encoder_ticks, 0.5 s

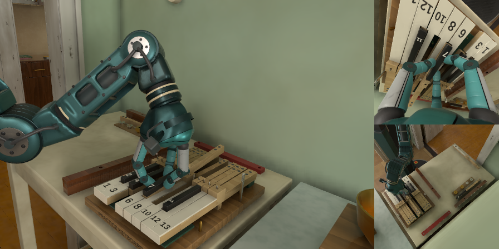R joints 75 32 100 -27 -105 -140, 164 -462 71, 8 4 -100, 61 79 8, 24, tips 0 -10 152, 22 13 153, -22 13 153. Torso joints 639. Base. Camera -322 -524 358, 94 5 -33, 7 -100 6
2906,2412,3187,1739,852,450,24,0,-10,152,22,13,153,-22,13,153,639,0,0,2048

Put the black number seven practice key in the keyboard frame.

2906,2411,3185,1737,851,448,40,0,-17,152,29,17,152,-29,16,152,639,0,0,2048
